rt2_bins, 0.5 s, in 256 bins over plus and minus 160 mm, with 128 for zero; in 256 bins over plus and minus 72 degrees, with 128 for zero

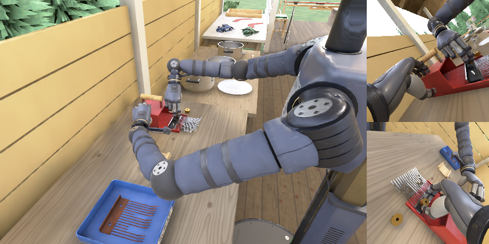R 571 -189 42, -1 2 -100, -39 92 2, 20, tips 15 29 124, 24 64 125, 7 64 125, -10 40 65, -21 39 59. L 656 -70 67, 35 -63 -69, -33 61 -72, 48, tips 15 -15 124, 21 -78 126, 4 -78 125, -13 -79 122, -28 -81 110. Base. Camera 157 630 628, 35 -74 -57, -91 -42 0

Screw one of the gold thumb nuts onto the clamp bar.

0 127 128 127 128 128 63 241 128 130 128 127 127 128 128 127 128 128 128 125 129 129 126 128 128 128 128 128 128 167 128 128 128 128 128 127 128 128 128 128 128 128 128 128 128 128 128 128
